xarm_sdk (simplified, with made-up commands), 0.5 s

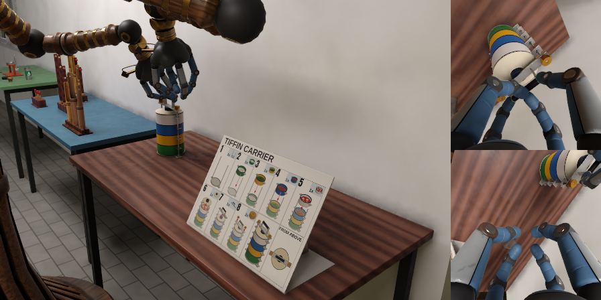R 533 -211 304, 30 2 -96, 85 -47 25, 34, tips 0 -27 179, 27 0 179, 0 26 178, -26 1 178. L 688 -2 237, 48 -14 -87, 26 96 -1, 63, tips 0 41 179, 7 0 164, 4 -42 180, -8 0 165. Base. Camera -442 -1136 581, 75 57 -34, 60 -80 0
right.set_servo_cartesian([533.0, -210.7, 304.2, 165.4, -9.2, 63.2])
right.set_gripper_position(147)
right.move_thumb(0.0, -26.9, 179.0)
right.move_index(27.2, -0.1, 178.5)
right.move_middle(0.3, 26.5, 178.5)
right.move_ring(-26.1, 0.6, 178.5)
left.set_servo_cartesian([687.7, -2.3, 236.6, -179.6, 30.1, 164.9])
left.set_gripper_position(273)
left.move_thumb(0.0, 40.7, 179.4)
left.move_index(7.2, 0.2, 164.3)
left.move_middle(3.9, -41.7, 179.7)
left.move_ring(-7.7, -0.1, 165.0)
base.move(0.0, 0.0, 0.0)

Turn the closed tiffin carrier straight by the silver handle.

right.set_servo_cartesian([533.4, -210.8, 304.0, 165.4, -9.2, 63.2])
right.set_gripper_position(146)
right.move_thumb(0.0, -27.5, 178.1)
right.move_index(27.3, -0.2, 178.5)
right.move_middle(0.2, 26.8, 178.6)
right.move_ring(-26.4, 0.5, 178.6)
left.set_servo_cartesian([687.8, -2.5, 234.6, -180.4, 29.9, 164.6])
left.set_gripper_position(323)
left.move_thumb(0.0, 48.3, 178.3)
left.move_index(22.8, 0.2, 169.6)
left.move_middle(2.6, -48.5, 178.9)
left.move_ring(-21.5, -0.1, 169.6)
base.move(0.0, 0.1, 0.0)
